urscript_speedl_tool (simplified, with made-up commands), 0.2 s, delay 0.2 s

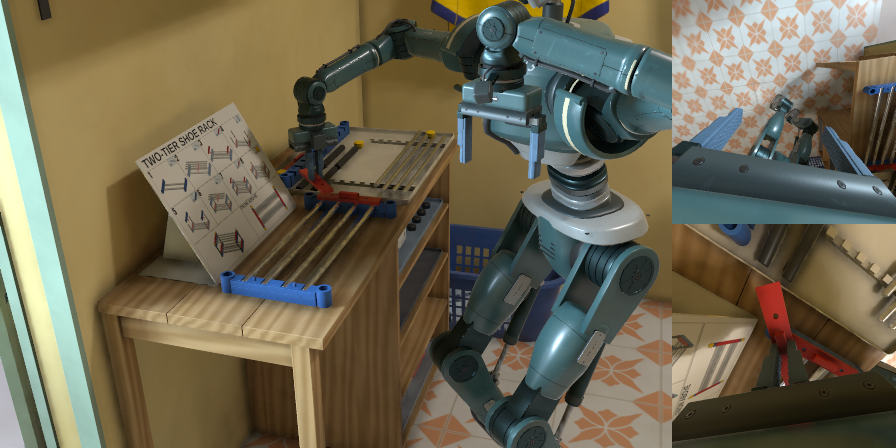R -86 692 1797, 0 100 0, 92 0 40, 11. L 230 432 1136, 1 100 0, -75 0 67, 110. Base. Camera 784, -2 42 91, 100 5 0

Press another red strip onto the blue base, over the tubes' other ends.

right: speedl(in_tool([-0.195, -0.129, 0.004, 0.02, -0.04, -0.47]), a=5)
right: rq_move(255)
left: speedl(in_tool([0.000, 0.000, 0.000, 0.00, 0.00, 0.00]), a=5)
left: rq_move(0)
set_base([0.000, 0.000, 0.00])
